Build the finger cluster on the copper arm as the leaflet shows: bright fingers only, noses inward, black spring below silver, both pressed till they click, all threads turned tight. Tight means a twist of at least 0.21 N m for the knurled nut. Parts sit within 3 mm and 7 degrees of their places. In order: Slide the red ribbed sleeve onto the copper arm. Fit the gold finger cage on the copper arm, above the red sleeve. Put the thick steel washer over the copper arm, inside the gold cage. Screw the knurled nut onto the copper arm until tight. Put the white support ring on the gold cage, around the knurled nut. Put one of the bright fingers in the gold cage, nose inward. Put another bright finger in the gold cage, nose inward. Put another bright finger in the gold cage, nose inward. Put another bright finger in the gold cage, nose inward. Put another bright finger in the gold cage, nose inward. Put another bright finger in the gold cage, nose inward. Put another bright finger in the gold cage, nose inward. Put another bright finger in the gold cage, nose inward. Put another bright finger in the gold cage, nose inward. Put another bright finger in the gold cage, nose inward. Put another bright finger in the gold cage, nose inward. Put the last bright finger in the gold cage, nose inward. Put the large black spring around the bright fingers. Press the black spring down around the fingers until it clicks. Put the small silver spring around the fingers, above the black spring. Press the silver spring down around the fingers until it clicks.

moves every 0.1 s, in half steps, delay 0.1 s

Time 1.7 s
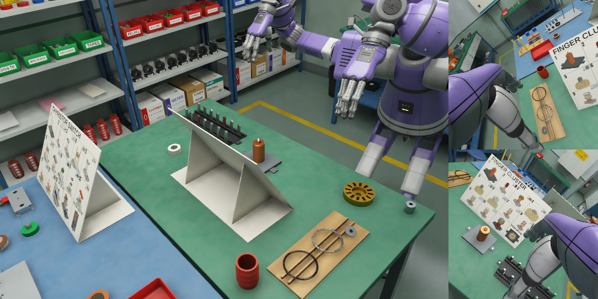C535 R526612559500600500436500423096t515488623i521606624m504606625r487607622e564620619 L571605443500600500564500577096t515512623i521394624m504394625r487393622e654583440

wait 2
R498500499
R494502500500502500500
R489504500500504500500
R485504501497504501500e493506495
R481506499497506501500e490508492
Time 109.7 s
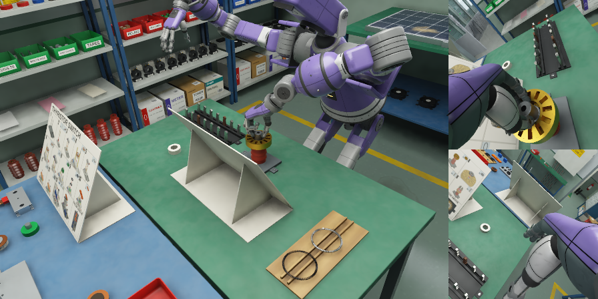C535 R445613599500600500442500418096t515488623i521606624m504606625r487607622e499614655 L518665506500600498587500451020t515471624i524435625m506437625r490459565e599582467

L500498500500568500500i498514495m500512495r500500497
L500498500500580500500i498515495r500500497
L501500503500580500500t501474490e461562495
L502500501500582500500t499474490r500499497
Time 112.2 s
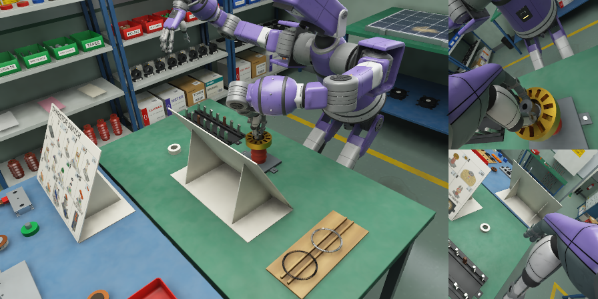C535 R445613599500600500442500418096t515488623i521606624m504606625r487607622e499614655 L517665506497600502450500414016t522469624i524434626m505442624r490457556e573612470

Rr500499500
Ri501500500m501500500r500480501
Ri502500500m502500500r501448487
Rr502437457 Lm502506497
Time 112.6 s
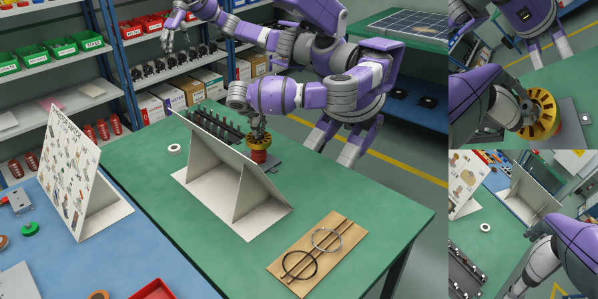C535 R445613599500600500442500418096t515488623i522605624m504606625r487595623e499614655 L517665506497600502450500414016t522469624i524434626m505442624r490457556e573612470

Ri502500500r502457447
Rr502485460
Rr501498486
Rr500500494
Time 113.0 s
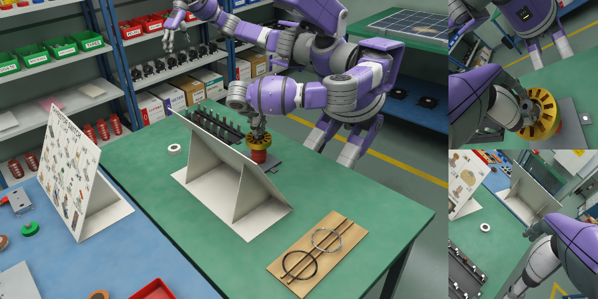C535 R445613599500600500442500418096t515488623i524605624m506606625r490540570e499614655 L517665507497600502450500414016t522469624i524434626m505442625r490457556e573612470

Rt500503501i500494501m500497500 Lt493481493i499513496m501504497
Rt500508501i500489501m500492500 L509500496t508496499i500504499m500501499
Rt500512501i500486501m500488500 Lt516510504i500497500m499497501
Rt500511501i500488500m500488500 Lt515510504i499496501m499496502
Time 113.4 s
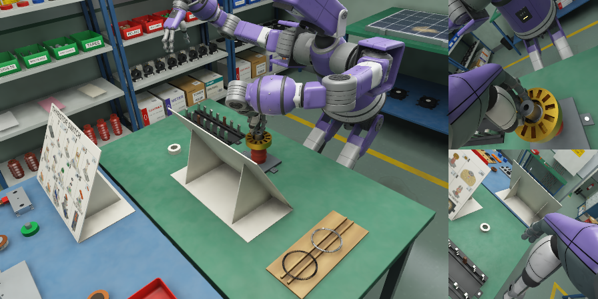C535 R445613599500600500442500418091t515493624i524597626m506601625r490540566e499614655 L517665507498600502449500414007t505462621i525436625m506444623r490457556e572612470

Rt500511500i500490500m500488500 L508502491i499496500m499495501
Rt500510500i500496500m500494500 Lt511503500i500496500m500496500
R501504494t500504500i500497500m500495500 L506496494t506504500i500494500m500492500r500501502
R497532470i500500499m501500500 L506460494498492499500t502505500i500496500m501490500r500501505
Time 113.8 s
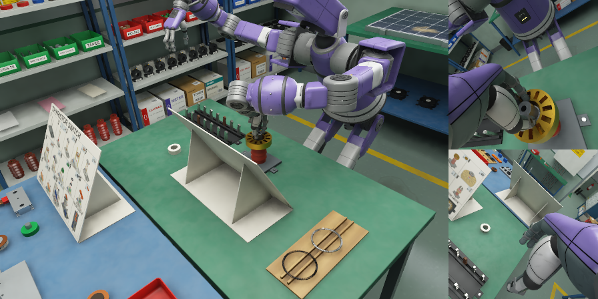C535 R445613598500600500442500418065t515507625i524586626m506588625r490540566e499614655 L518664506498600501448500415026t520474624i524430625m505436625r490457556e573612470

R491562443t500507500i500495500m500495500r500500499 L512422488498478499500t497504500i500499500m501490500r500501505e532456487
R489582423500498500500t500501500i500499500m500498500r501500500 L534418464498450499500t495502500m501496500r500501506e578452461
R489592411500496500500t500505500i500497501m500497500 L555434440500422500500r500501505e628460440
R489596407500496500500t500499500i500502500 L570464428500408500500t498500500i500501500r500501504e651476440
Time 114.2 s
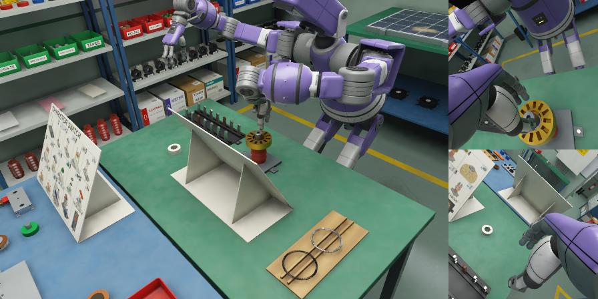C535 R443627586500600501443501418060t515510625i524583625m506585625r490540566e498616654 L523650501498600500473499404034t517477624i524428625m506428625r490459562e581605466

R489598407499496502500 L574486425501404498500t499500500m500501500r500501503e660492453
R487596410497494501500r499500500 L569498430501408498500e653502472
R487598410 L566498430500408500500t499500500e650506489
R486598407500496500500 L566498430502406501500e646514503
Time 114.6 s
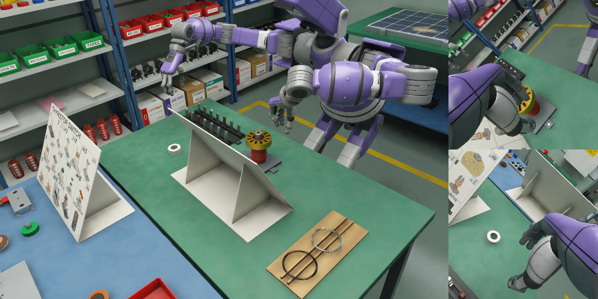C535 R441648565500600500446501416060t515509625i524585625m506584625r490540566e493619647 L539647485499600499543499410033t516478624i524429625m506429625r490460566e615602456

R488594408499496502500 L565498432503408499500e629532511
R486598407499496502500 L568498431503408499500e620544519
R487596410499496502500 L569498430501408498500e606548525
R489590418 L572498424500408500500e595546532
